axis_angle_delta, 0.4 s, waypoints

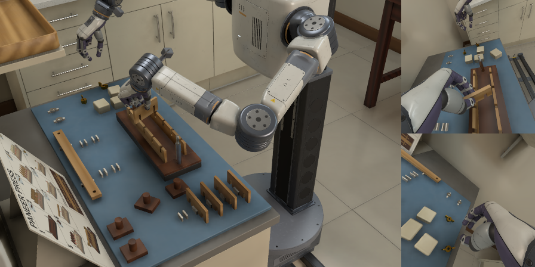R 520 -406 974, 0 0 -100, 100 0 0, 20, tips 15 29 125, 24 64 126, 7 64 125, -10 40 66, -22 39 59. L 502 -31 961, -26 -8 -96, -36 93 2, 3, tips 16 -37 124, 24 -56 125, 7 -55 126, -10 -43 56, -22 -42 51. Base. Camera 951 1096 1758, -39 -69 -60, -86 52 -3

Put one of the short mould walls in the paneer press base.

right position: 0.0 0.0 0.0; rotation: 0.90 -0.42 0.15 0.1; gripper: 2.0; thumb: 0.0 -0.1 -0.1; index: 0.0 0.0 0.0; middle: 0.0 0.1 0.0; ring: 0.0 0.0 0.0; little: 0.0 0.0 0.0
left position: -2.1 -10.5 -0.8; rotation: -0.08 0.17 -0.98 21.2; gripper: 0.0; thumb: 0.1 -1.1 -0.3; index: -0.1 0.5 -0.2; middle: -0.1 0.6 -0.3; ring: 0.0 0.0 0.0; little: 0.0 0.0 0.0
base: 0.0 0.0 0.0
